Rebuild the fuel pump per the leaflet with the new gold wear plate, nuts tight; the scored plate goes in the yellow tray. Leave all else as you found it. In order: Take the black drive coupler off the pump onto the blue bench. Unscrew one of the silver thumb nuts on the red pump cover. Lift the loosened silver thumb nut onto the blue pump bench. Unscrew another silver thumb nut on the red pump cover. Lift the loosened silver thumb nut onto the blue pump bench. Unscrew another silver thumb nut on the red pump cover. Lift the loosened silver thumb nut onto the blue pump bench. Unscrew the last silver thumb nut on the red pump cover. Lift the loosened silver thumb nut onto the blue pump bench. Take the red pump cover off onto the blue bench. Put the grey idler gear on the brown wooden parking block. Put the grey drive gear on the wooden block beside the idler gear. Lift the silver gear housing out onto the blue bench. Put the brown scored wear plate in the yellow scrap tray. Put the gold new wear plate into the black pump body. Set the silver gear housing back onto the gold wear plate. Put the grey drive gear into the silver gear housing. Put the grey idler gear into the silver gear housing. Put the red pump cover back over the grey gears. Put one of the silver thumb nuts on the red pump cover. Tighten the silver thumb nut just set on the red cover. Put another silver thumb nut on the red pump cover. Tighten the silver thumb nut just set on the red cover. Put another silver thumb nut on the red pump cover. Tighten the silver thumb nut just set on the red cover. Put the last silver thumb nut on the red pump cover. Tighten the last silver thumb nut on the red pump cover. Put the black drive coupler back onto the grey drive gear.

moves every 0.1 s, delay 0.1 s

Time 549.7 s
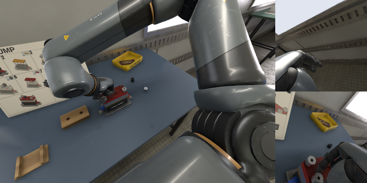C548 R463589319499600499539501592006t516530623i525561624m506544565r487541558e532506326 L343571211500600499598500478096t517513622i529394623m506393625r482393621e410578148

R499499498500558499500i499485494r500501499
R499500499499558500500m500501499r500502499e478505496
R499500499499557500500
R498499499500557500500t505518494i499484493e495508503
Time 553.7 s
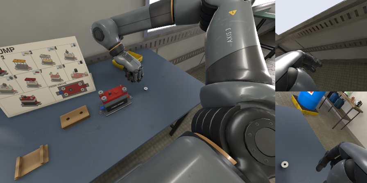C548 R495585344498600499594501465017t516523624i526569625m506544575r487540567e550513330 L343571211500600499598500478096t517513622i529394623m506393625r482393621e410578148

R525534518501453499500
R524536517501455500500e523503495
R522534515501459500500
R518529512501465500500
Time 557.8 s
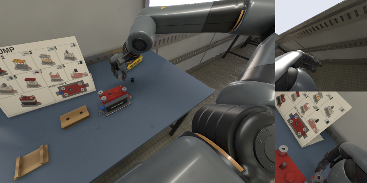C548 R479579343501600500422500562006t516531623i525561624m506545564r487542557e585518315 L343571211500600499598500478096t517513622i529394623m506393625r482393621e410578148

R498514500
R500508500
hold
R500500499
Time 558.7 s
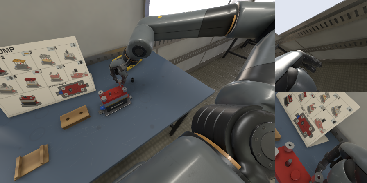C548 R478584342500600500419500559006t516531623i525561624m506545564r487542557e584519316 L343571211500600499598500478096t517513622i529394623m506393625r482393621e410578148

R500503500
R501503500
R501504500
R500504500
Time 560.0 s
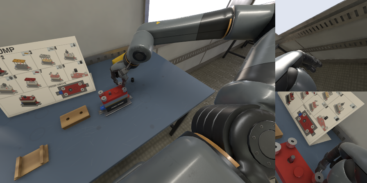C548 R478588342500600499419501558006t516531623i525562625m506545564r487542557e583519317 L343571211500600499598500478096t517513622i529394623m506393625r482393621e410578148

R501501498500535500500t506525491i498476489
R501500498501545499500t507524491i498475489e468477510
R500500498501550499500
R500500499501553499500
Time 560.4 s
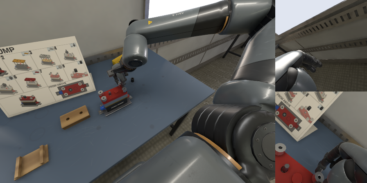C548 R478588342499600499450501586005t515532623i525562625m506545564r486543557e576514319 L343571211500600499598500478096t517513622i529394623m506393625r482393621e409578148

R500500499500556499500e439477512
R499500499500557499500
R499500499501558499500
R499500499501558499500e450500507
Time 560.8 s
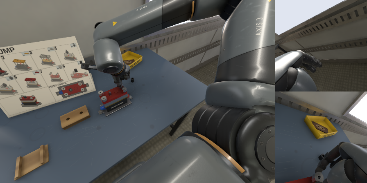C548 R478589341499600499528501596005t515531623i525561625m506545564r486543557e553505324 L343571211500600499598500478096t517513622i529394623m506393625r482393621e410578148

R499500500500558499500
R498500500500558499500
R498500500500557500500e476513506
R498500501500558500500
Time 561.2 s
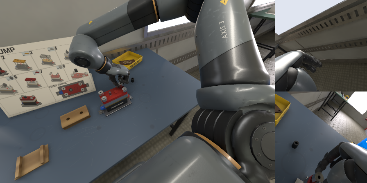C548 R478589341499600500591501542005t515531623i525561625m506545564r486543557e536508328 L343571211500600499598500478096t517513622i529394623m506393625r482393621e410578148

R498499501500558500500
R499500502500558500500e501513508
R499500502500557500500
R499500502500558501500
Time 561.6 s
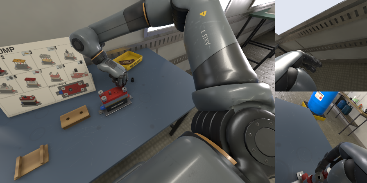C548 R477589340500600501591500459005t515532623i525561625m506545564r486543557e532514331 L343571211500600499598500478096t517513622i529394623m506393625r482393621e410578148

R500499503500558501500
R500499503499558501500e533504502
R500500503499558501500
R501499503500558501500
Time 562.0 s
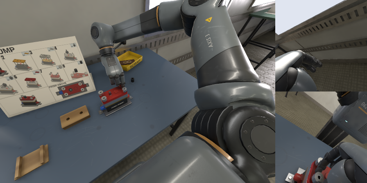C548 R476589341500600501528501404005t515532623i525562625m506545564r486543557e542517333 L343571211500600499598499478096t517513622i529394623m506393625r482393621e410578148

R502499502500558500500
R502500502500557501500
R502500502500558501500e552505482
R502499501500554501500
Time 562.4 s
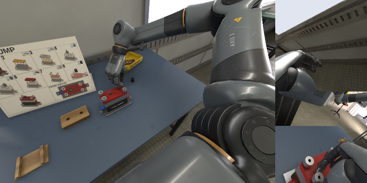C548 R477589342501600501447501415005t515532623i525562625m506545564r486543557e562517329 L343572211500600499598499478096t517513622i529394623m506393625r482393621e410578148

R502499501499547501500t507522492i498477490e539507482
R501499500499533501500t504510497i499489496
R501499500500515501500t500499500i500501500
hold
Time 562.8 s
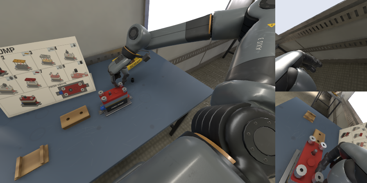C548 R477589342501600499406500467006t515531623i525562625m506545564r486543557e577520322 L343571211500600499598500478096t517513622i529394623m506393625r482393621e410578148

Rt500499500i500501500
Rt500498500i500501500
Rt500496500i500503500
Rt502494500i501506500m500499505r500498504
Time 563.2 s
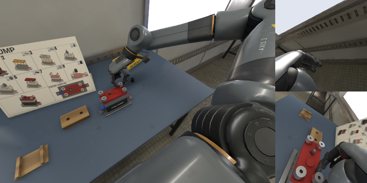C548 R477589342500600500405500470010t515529623i525565625m506545564r486543557e578520322 L343571211500600499598500478096t517513622i529394623m506393625r482393621e410578148

R500500500m500500506r500497506
Rt501498500i500502500m500500506r500498507
R499496500500488500500m500500506r500499506
R498490499500470500500m500499505r500500504
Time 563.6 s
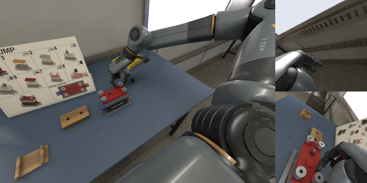C548 R477589342500600500405500468017t516524623i526569625m506545570r487540563e578520322 L343571211500600499598500478096t517513622i529394623m506393625r482393621e410578148

R498490499500455500500m500499504
R498494499500447500500t501500500r500500501
R498498499500444500500m500500501r500500501
R499499498500442499500e450500516
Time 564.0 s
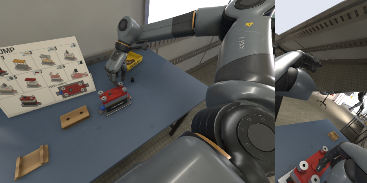C548 R476585342499600500447500415016t517524623i525569625m506544574r487540566e566521328 L343571211500600499598500478096t517513622i529394623m506393625r482393621e410578148

R500500498501443499500
R500499498501443499500
R501500498500443499500e460497503
R502500499501442499500
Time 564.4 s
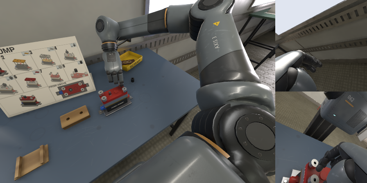C548 R476585341499600500529500404016t517524623i525569625m506544575r487540567e547521334 L343571211500600499598500478096t517513622i529394623m506393625r482393621e410578148

R502500499501442499500
R502500499501442499500e478484492
R502500499501443499500e485475487
R502499500501443500500e492470483
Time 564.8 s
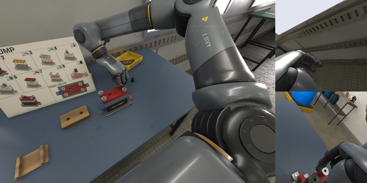C548 R477585340499600500591501459016t517524623i525569625m506544575r487540567e535517333 L343571211500600499598500478096t517513622i529394623m506393625r482393621e410578148

R503499501501443500500
R503499501501443500500e513482489
R502500502501443500500
R502500502501443500500
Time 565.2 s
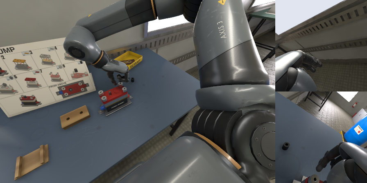C548 R478585341499600499590501543016t517524623i525569625m506544575r487540567e536507327 L343571211500600499598499478096t517513622i529394623m506393625r482393621e410578148

R502500502501443500500
R501499502500443500500
R500500501500443500500
R500500501500444501500
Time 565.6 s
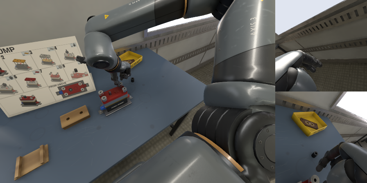C548 R478585342500600499526501596016t517524623i525569625m506544575r487540567e553506325 L343571211500600499598499478096t517513622i529394623m506393625r482393621e410578148

R500501502500444501500
R500502502500444501500e553523484
R499502501500450501500
R498501501500456501500
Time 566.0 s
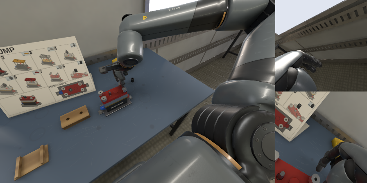C548 R478586342501600500446501584016t517524623i525569625m506544575r487540567e576514320 L343571211500600499598500478096t517513622i529394623m506393625r482393621e409578148

R499503502500470501500
R500508502499485501500i500499500
R500509500499495501500t500504500i500495500
R500505500499499501500
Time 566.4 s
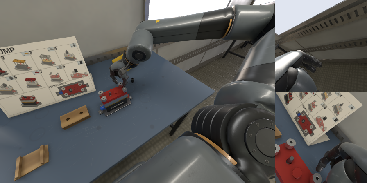C548 R478588342501600500419501558015t517524623i525568625m506544575r487540567e583520317 L343571211500600499598500478096t517513622i529394623m506393625r482393621e410578148

Ri500495500
Rt500503500i500496500
Rt500503500
Rt500503500i500499500
R500500499500511500500t500508498i499490497m500500499r500500499
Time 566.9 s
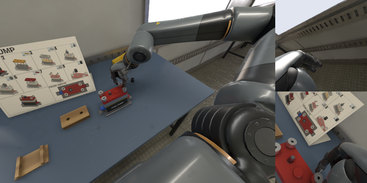C548 R478588342500600500419500558009t517528623i525563625m506544575r487540567e584521317 L343571211500600499598500478096t517513622i529394623m506393625r482393621e410578148

R501500499500528499500t501517494i498481492m500500497r500500497
R501500499500542499500t502520493i498477490e474482510
R501500499500549500500t503517495i498480492m500500497r500500497
R502499499501553500500t504518495i498479492m500500497r500500497e452476514
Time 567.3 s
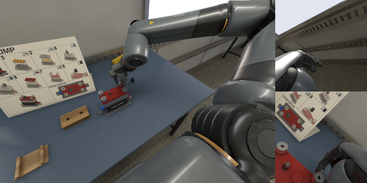C548 R478589342500600499445501583005t515531623i525561625m506544572r487540564e578516320 L343571211500600499598500478096t517513622i529394623m506393625r482393621e410578148

R502499499500555499500t505519494m500500497r500500497
R501500499500557499500t505518494i498480492m500500497r500500497e440483512
R501500498500557499500t505515496i499484494m500500497r500500497
R501499498501557499500t505511497i499488495m500500497
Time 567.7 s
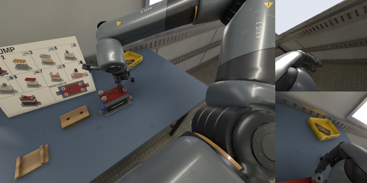C548 R478588342499600499523501597006t515530623i525560625m506544569r487540561e556508325 L343571211500600499598500478096t517513622i529394623m506393625r482393621e410578148

R500500498500556499500t505509498i499490497m500500497r500501497e457504506
R499500498500557500500t504507498i499492497m500500497
R499500499500557500500i499492498
R499500499500557500500m500501498r500501499e482513507
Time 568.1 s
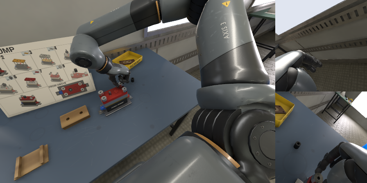C548 R478588341499600500588501547007t517529623i525561625m506544565r487541558e537509328 L343571211500600499598500478096t517513622i529394623m506393625r482393621e410578148

R498500500500557500500t502509498i499490497
R498500500500557500500t502511498i499489496r500501499
R498500501500557501500t502510498i499490496
R498500501500556501500t502508498e517509505
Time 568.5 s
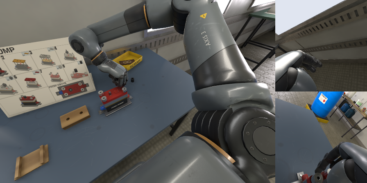C548 R477589340500600501593500463007t517529623i525561625m506545563r487542557e533516332 L343571211500600499598500478096t517513622i529394623m506393625r482393621e410578148

R499500501500557501500t502507498i499491497
R499500502500558501500t503508498i499490497
R499500502500557501500t503511497i499487496e537502499
R500500502500557501500t503513497i499485495
